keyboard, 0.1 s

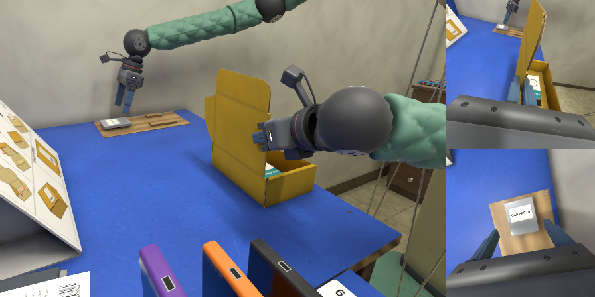R -332 272 957, -28 94 -19, -52 1 85, 93. L 80 201 521, -43 43 79, 88 0 48, 6. Base. Camera 1145, 1 40 92, 100 -3 0

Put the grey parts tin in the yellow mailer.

L> x6
